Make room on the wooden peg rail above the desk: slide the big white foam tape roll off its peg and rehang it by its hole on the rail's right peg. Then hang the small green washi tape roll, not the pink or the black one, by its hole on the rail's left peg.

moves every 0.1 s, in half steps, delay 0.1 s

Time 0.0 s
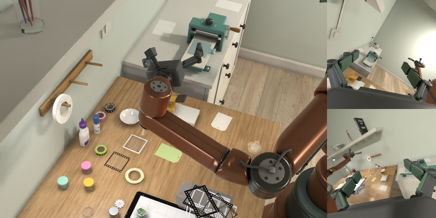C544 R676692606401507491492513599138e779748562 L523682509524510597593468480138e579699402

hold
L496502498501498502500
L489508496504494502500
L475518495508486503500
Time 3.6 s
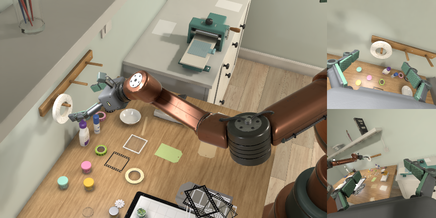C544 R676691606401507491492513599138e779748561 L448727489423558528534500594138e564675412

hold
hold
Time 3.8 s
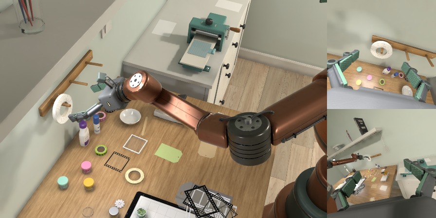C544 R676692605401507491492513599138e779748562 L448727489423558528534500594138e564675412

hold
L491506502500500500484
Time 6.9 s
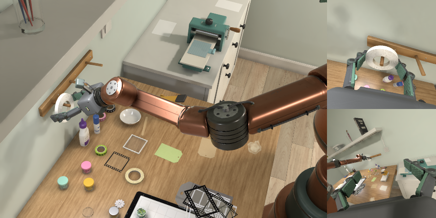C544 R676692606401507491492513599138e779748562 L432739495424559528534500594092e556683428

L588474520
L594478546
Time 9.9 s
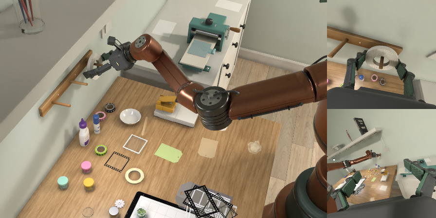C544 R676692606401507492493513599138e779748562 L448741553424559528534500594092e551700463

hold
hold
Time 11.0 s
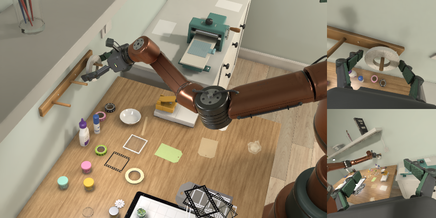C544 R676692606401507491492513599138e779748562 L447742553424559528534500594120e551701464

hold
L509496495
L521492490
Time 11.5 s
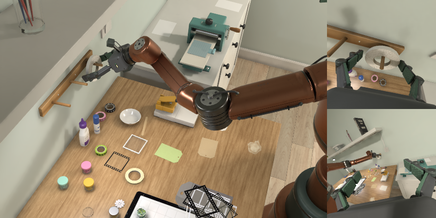C544 R676692606401507491492513599138e779748562 L449741552424559528534500594120e552701461

L568494460500496500500e511498427
L571510444500494500460e515502422
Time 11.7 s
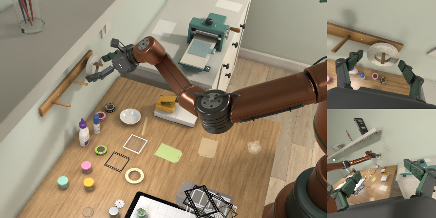C544 R676692606401507491492513599138e779748562 L454740550424558528534500594120e552700456

L565538428499490498460e523516422
L555562416499488498460
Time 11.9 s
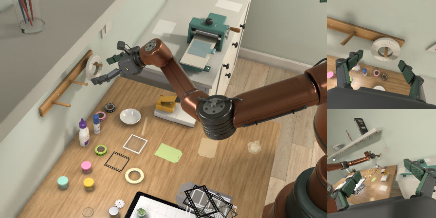C544 R676692606401507491492513599138e779748562 L459742545423559526532500595115e553701450

L545582408499484498460
L537596405500482497460
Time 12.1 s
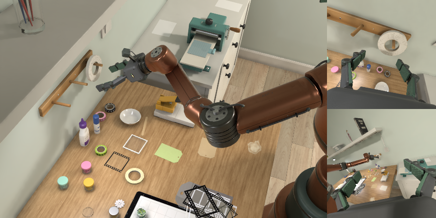C544 R676692606401507491492513599138e779748562 L463747538423559523529500596098e556703444

L534602402500482497466
L532604402500482497500
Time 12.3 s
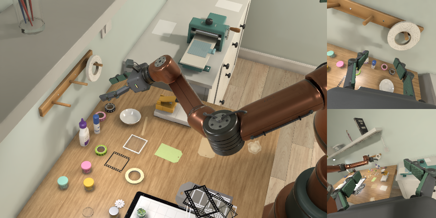C544 R676692606401507491492513599138e779748562 L466755531422560519524500597080e558706440

L532604399499482498500
L530604400499482498500
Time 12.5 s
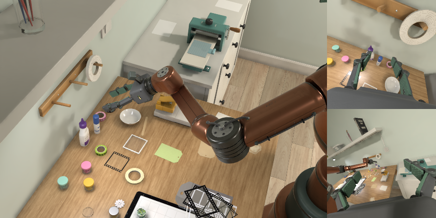C544 R676692606401507491492513599138e779748562 L468763523422560516519499598064e561709436

L527606406499482498500
L523606417499484498500e544552475
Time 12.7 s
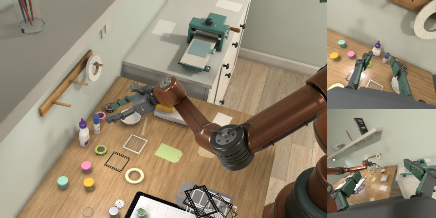C544 R676692606401507491492513599138e779748562 L470771516421560512515500599064e565712432

L516608433499486498500e542556490
L509604452499488498500e536558508
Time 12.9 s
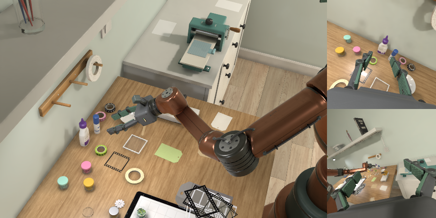C544 R676691605401507491492513599138e779748562 L472779510421561509511500599064e568716431

L503594473499490498500
L498578489
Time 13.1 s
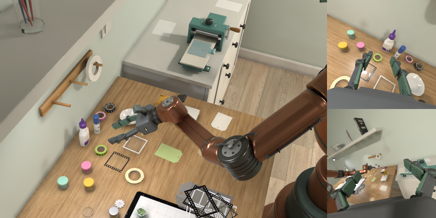C544 R676692605401507491492513599138e779748562 L472787507421561506508500600064e570720432

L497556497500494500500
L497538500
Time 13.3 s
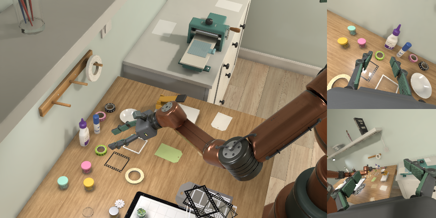C544 R676692606401507491492513599138e779748562 L472793506421561505506500600064e572723435

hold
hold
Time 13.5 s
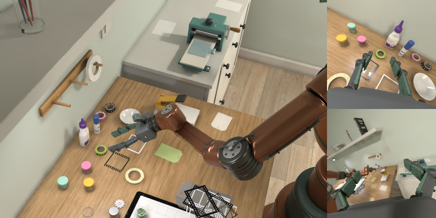C544 R676692606401507491492513599138e779748562 L472795506421561504505500600064e572725436

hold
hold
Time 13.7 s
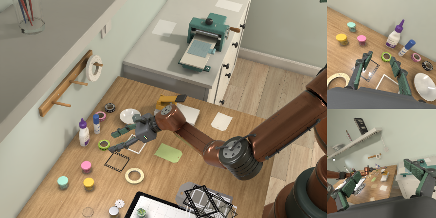C544 R676692606401507491492513599138e779748562 L472795506421561504505500600064e572725436

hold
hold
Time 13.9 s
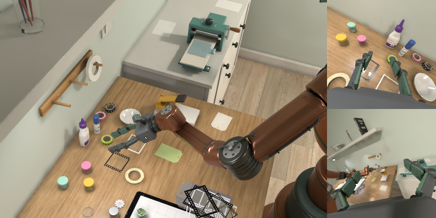C544 R676692606401507491492513599138e779748562 L472795506421561504505500600064e572725436

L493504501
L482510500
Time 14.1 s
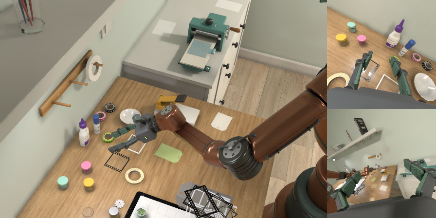C544 R676692606401507491492513599138e779748562 L472795507421561504505500600064e572725436

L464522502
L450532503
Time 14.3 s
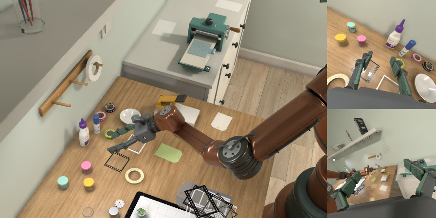C544 R676692606401507491492513599138e779748562 L470796507421561504505500600064e572725438

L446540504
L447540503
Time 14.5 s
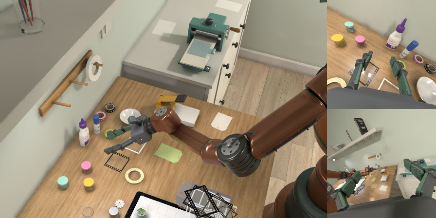C544 R676692606401507492493513599138e779748562 L465799507421561504505500600064e571726442

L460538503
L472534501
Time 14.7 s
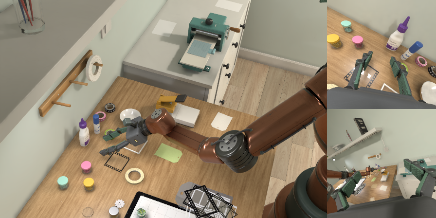C544 R676692606401507492493513599138e779748562 L461802507421561504505500600064e571728446

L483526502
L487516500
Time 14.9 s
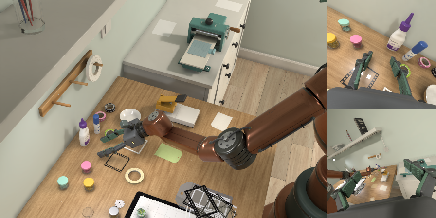C544 R676692606401507491493513599138e779748562 L460805507421561504505500600064e571729449

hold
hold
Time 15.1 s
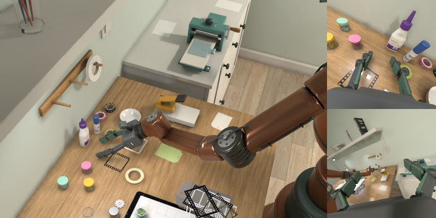C544 R676692606401507491492513599138e779748562 L459806507421561504505500600064e571729451

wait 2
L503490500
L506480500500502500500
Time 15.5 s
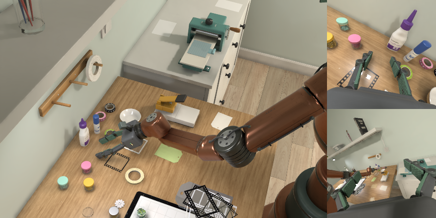C544 R676692606401507491492513599138e779748562 L459806507421561504505500600064e571729451

L512462508500506500500
L521450519500512500500
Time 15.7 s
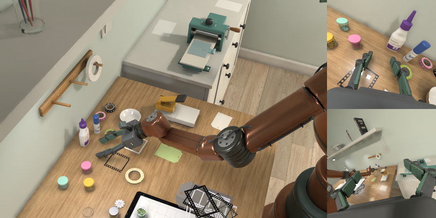C544 R676692606401507491492513599138e779748562 L459805507421561504506500600064e570728449

L534452542500526500500
L546464566500540500500
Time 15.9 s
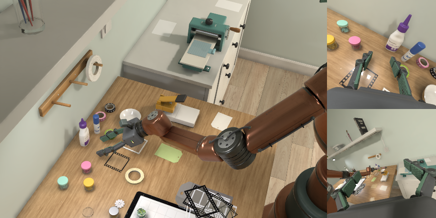C544 R676692606401507491492513599138e779748562 L461801509421561507509500600064e569726445

L550484583499550498500
L545502593500552500500
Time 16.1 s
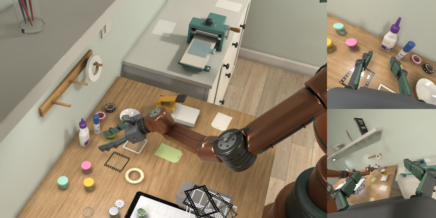C544 R676692606401507491492513599138e779748562 L464798514422561515519500598064e569724442

L526520580500544500500
L506534566502532499500
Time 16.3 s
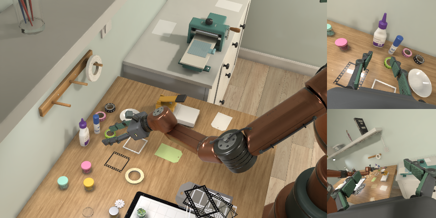C544 R676692606401507491492513599138e779748562 L468798521425561525532501595064e568723442

L491540542
L485538526
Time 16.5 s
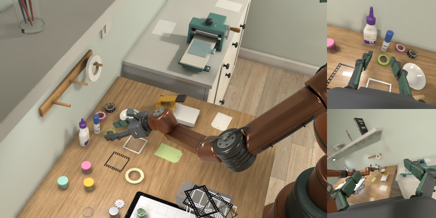C544 R676692606401507491492513599138e779748562 L468801526428561531540500592064e568724445

L485530513
L490522506
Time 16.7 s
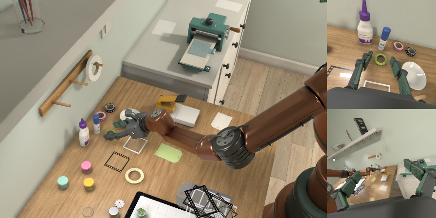C544 R676692606401507491492513599138e779748562 L467804528429562533542500591064e569726448

L494512502
hold
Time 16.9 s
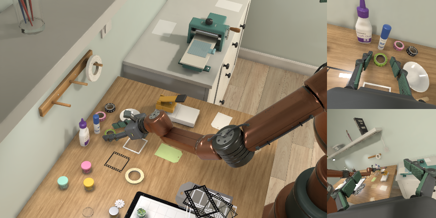C544 R676692606401507491492513599138e779748562 L466806528429562533542500591064e569727450

hold
L500500500
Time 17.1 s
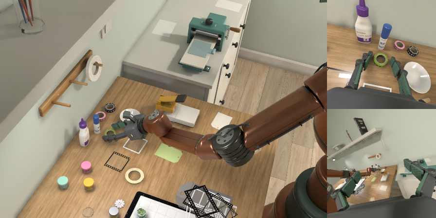C544 R676692606401507491492513599138e779748562 L466806528429562533542500591064e569727450

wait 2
L500500500500500500475
hold
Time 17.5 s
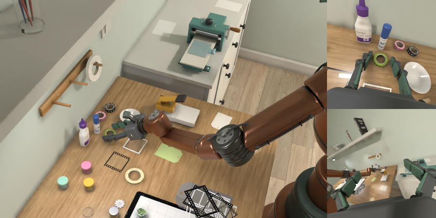C544 R676692606401507491492513599138e779748562 L466806528429562533542500591064e569727450

hold
hold
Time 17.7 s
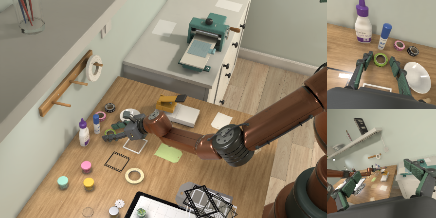C544 R676692606401507491492513599138e779748562 L466806528429562533542500591054e569727450

hold
hold
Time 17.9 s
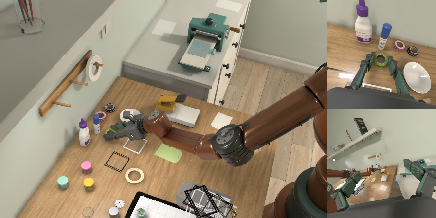C544 R676692606401507491492513599138e779748562 L466806528429562533542500591044e569727450

hold
hold
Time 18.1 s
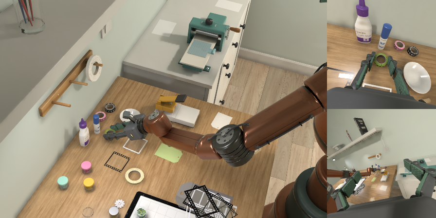C544 R676692606401507491492513599138e779748562 L466806528429562533542500591043e569727450

L500496500
L502492499503498500500
L500482497508492501500
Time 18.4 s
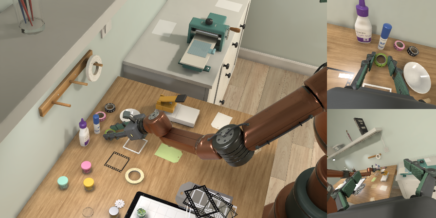C544 R676692606401507491492513599138e779748562 L466806528429562533542500591043e569727450

L500470494516484500500e517516486
L498456489526472499500e527524479
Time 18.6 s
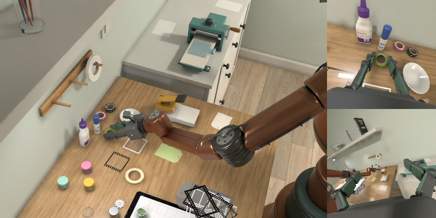C544 R676692606401507491492513599138e779748562 L466804528428561533540497592043e570727449

L497440479535462501500e536530474
L494426466543452500500e542534469
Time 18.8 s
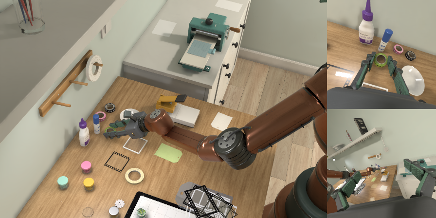C544 R676692606401507491492513599138e779748562 L466801527425559531531489594043e572729447

L492416454547448502500e545534469
L490410445549446502500
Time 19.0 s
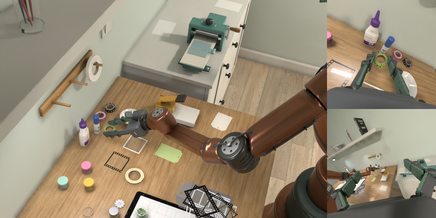C544 R676692606401507491492513599138e779748562 L465794524421555528519478596043e575732445

L489410441549444502500
L488410439551444501500
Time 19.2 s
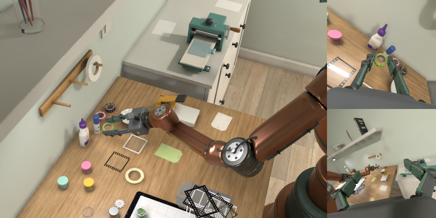C544 R676691606401507491492513599138e779748562 L464788520418551524506466594043e578734442

L486412441551444501500
L486414444551444501500
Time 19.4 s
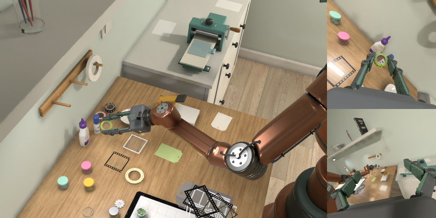C544 R676692606401507491492513599138e779748562 L463781516415549518492453588043e581736441

L486416446551444501500
L484416448551444501500
